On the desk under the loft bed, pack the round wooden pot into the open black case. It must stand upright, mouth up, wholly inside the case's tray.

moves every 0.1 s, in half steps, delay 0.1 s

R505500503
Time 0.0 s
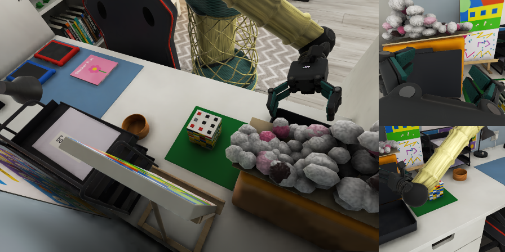C558 R547603313458511410419541543112e477535399

R506502501
R506508501502502501500
R504516502505504503500e483498502
R500522504507504504500e486492504
R496526507510506503500e491490504
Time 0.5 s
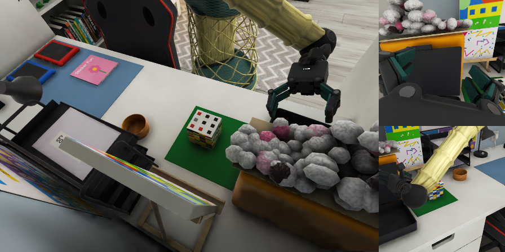C558 R547605313456512411420539545112e480535399

R491536509512510502500e498492504
R490540510514514503500e507490504
R485544515516516504500e513488505
R483544518519518503500e521484507
R479542521519520503500e525482509
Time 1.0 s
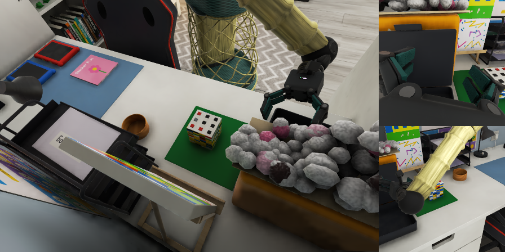C558 R544616315446522419424529558112e489532400

R476540523519522503500e531482510
R474538527517526502500e537484511
R473530528516528500500e543484512
R472524530514530499500e546482516
R472516535513530498500e550486516
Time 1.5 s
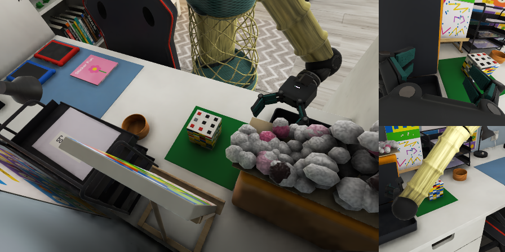C558 R539626321430531435437518576112e503527404

R473512537511532497500e552490517
R473504537509532496500e557494517
R474498536506532494500e561500518
R482494533501530494500e564506517
R497494530501528494500e564510517
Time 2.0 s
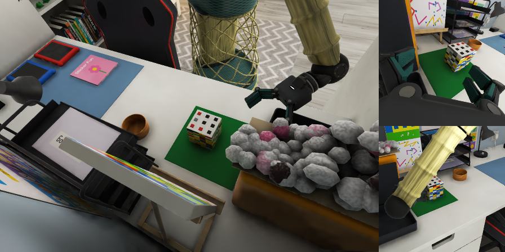C558 R532629330415538463464512593112e519520411

R505494528499526493500e562512516
R510492524498524492500e556514515
R509488521497522494500e550516514
R506488519497520494500e543518510
R506490517497518494500e537520507
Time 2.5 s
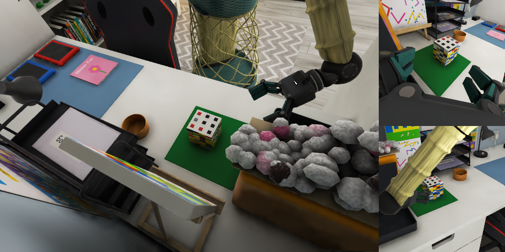C558 R533627336411542482487515598112e533516419

R511492513497514494500e532522504
R510494510497510494500e525522500
R507494508497508496500e517524494
R504496505e511526488
Re508526486
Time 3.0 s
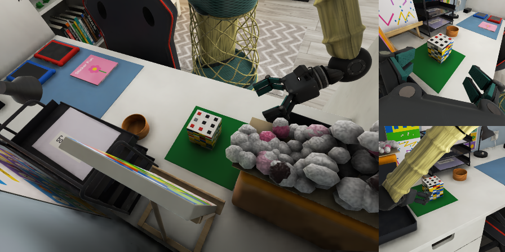C558 R535626338412547490498518598112e540515424

hold
hold
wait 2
R503498504
R502498505
hold
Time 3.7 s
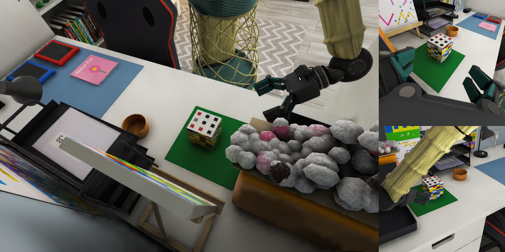C558 R535625338412547490499518598112e541515424

hold
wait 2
Re501528487
hold
Re500530488
R501498503e499532490
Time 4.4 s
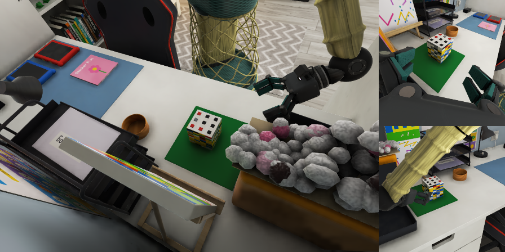C558 R535625339412547490499518598112e541515424

Re500534491
Re499534493
Re499536493
Re498538495
Re497540494
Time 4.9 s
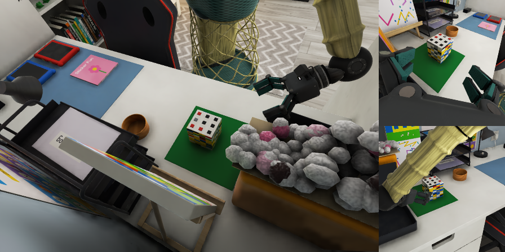C558 R535625339412547490499518598112e540518426

Re497542494
Re498542495
R501498503e497542496
Re497544496
Re497544496
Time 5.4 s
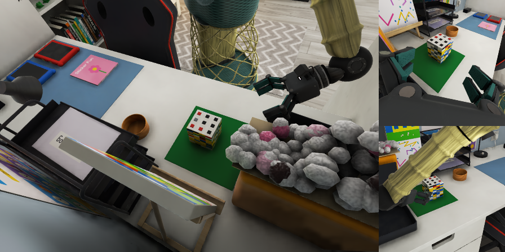C558 R535625339412547490499518598112e538522430

Re498544495
Re498544495
Re498546495
Re498548495
Re498548495
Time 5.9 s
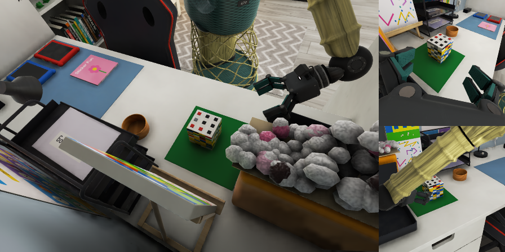C558 R535625339412547490498518598112e536528433

Re498548495
Re499548493
Re499548493
Re499548493
Re499550493
